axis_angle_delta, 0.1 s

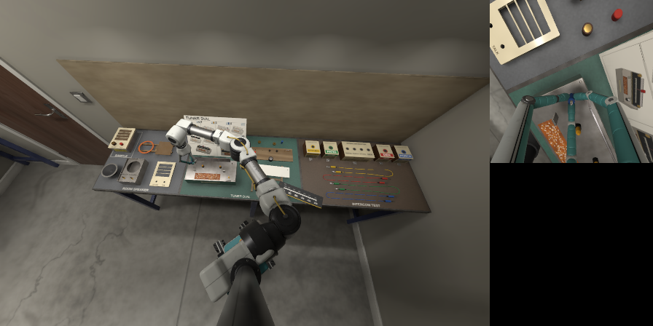R 674 -38 92, -2 2 -100, -5 -100 -2, 8, tips 0 -10 199, 9 6 199, -9 6 199. Base. Head -35 62. Camera 36 -42 1080, 38 -26 -89, -57 -82 0

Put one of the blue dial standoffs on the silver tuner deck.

position: 0.0 0.0 -0.1; gripper: 0.0; thumb: 0.0 0.8 -0.3; index: -1.2 -0.7 -0.5; middle: 1.2 -0.6 -0.5
base: 0.0 0.0 0.0
head: 0.2 0.0
